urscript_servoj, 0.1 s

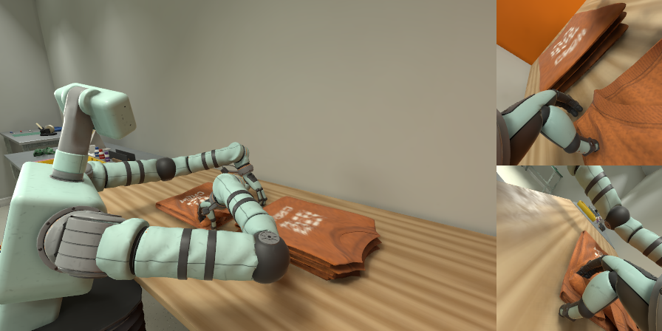R joints 84 56 -55 116 114 -64 -2, 468 -11 17, 0 15 -99, -3 99 15, 53, tips 13 7 105, 18 72 105, 3 72 105. L joints 98 30 -49 53 113 -92 -8, 690 32 16, -3 12 -99, -29 95 12, 53, tips 12 -7 105, 18 -72 105, 3 -72 106. Torso joints 92. Base. Camera 116 -733 437, 57 78 -27, 80 -60 -4
servoj([1.4648, 0.9767, -0.9661, 2.0322, 1.9894, -1.1209, -0.0282]) # right
rq_move(88) # right
set_thumb([0.013, 0.007, 0.105]) # right
set_index([0.018, 0.072, 0.105]) # right
set_middle([0.003, 0.072, 0.105]) # right
servoj([1.7041, 0.5294, -0.8486, 0.9222, 1.9724, -1.5988, -0.1393]) # left
rq_move(88) # left
set_thumb([0.012, -0.007, 0.105]) # left
set_index([0.018, -0.072, 0.105]) # left
set_middle([0.003, -0.072, 0.106]) # left
set_torso([0.092])
set_base([0.000, 0.000, 0.0000])

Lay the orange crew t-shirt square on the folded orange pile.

servoj([1.4622, 0.9712, -0.9681, 2.0265, 1.9860, -1.1193, -0.0319]) # right
rq_move(112) # right
set_thumb([0.013, 0.014, 0.105]) # right
set_index([0.018, 0.068, 0.105]) # right
set_middle([0.003, 0.070, 0.105]) # right
servoj([1.7034, 0.5309, -0.8471, 0.9197, 1.9737, -1.6002, -0.1427]) # left
rq_move(112) # left
set_thumb([0.013, -0.014, 0.105]) # left
set_index([0.018, -0.069, 0.105]) # left
set_middle([0.003, -0.070, 0.106]) # left
